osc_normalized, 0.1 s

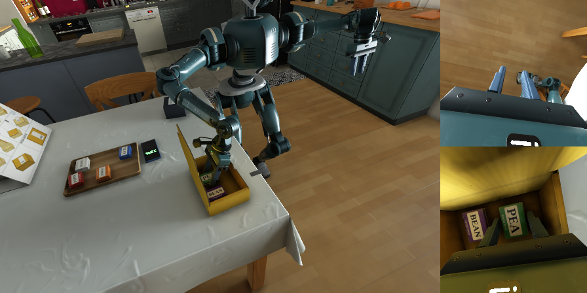R 514 -428 786, 2 -43 -90, -100 -3 -1, 56. L 378 337 961, 14 1 -99, -1 -100 -1, 33. Base. Camera 1044 -530 1392, -72 22 -66, 36 93 -9

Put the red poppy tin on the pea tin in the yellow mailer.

[0.000, 0.010, 0.069, 0.000, 0.000, 0.000, -0.13, 0.000, 0.000, 0.000, 0.000, 0.000, 0.000, 0.39, 0.000, 0.000, 0.000]
